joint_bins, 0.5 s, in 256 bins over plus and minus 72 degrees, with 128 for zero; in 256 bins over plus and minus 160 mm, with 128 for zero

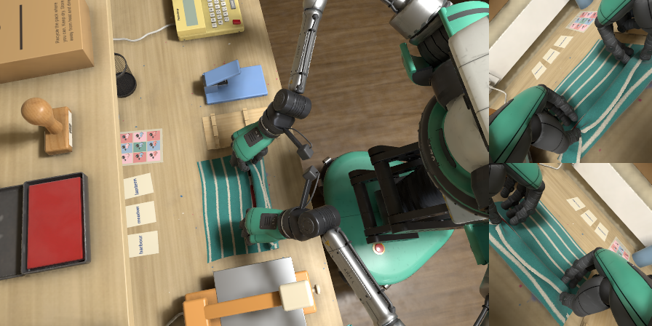R joints 129 46 -119 118 62 -52 69, 550 -88 793, 0 1 -100, 96 28 0, 12, tips 15 33 125, 24 59 127, 7 60 126, -9 41 63, -22 39 57. L joints 112 47 -100 118 56 -63 64, 549 73 792, 0 0 -100, -96 29 0, 11, tips 15 -34 124, 21 -60 125, 4 -60 125, -13 -56 122, -29 -59 110. Torso joints 118. Base. Camera 613 224 1651, -5 -34 -94, -99 15 0

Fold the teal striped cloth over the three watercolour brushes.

125 123 130 114 134 132 119 88 128 126 128 128 131 127 128 130 128 127 128 130 128 127 129 126 123 130 114 132 132 120 90 128 131 128 128 126 128 128 124 128 128 124 127 129 122 127 128 128 128 128
